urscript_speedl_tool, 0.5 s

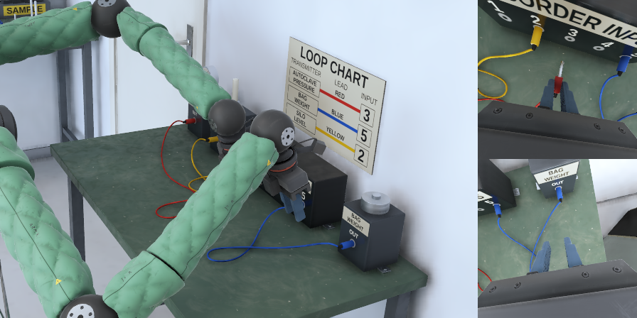R 160 731 1343, 31 93 18, 50 1 -87, 28. L 65 817 1625, 28 94 19, 55 1 -84, 13. Camera 1704, 2 42 91, 100 -6 0

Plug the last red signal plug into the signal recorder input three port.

speedl(in_tool([-0.001, 0.000, -0.001, 0.00, 0.00, 0.00]), a=5) # right
rq_move(191) # right
speedl(in_tool([0.045, 0.009, 0.035, -0.03, 0.00, 0.08]), a=5) # left
rq_move(255) # left
